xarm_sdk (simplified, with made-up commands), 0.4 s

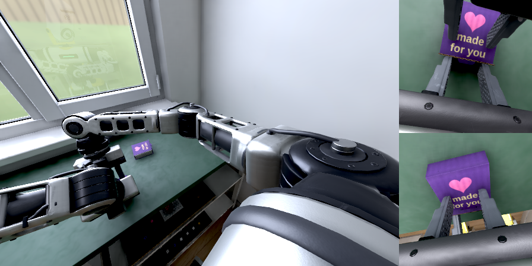R 454 -64 40, -33 6 -94, -18 -98 0, 38. L 408 -56 30, 45 -9 -89, -19 -98 0, 39. Base. Camera 98 -65 425, 54 -60 -59, -74 -67 0
right.set_servo_cartesian([454.1, -64.2, 40.3, 180.0, 19.4, -10.5])
right.set_gripper_position(295)
left.set_servo_cartesian([408.0, -55.7, 29.5, 180.0, -27.5, -10.8])
left.set_gripper_position(301)
base.move(0.0, 0.0, 0.0)

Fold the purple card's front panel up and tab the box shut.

right.set_servo_cartesian([453.8, -64.3, 42.1, 179.9, 19.6, -10.4])
left.set_servo_cartesian([405.9, -54.8, 32.1, 180.0, -26.2, -10.3])
base.move(-0.1, 0.0, 0.0)
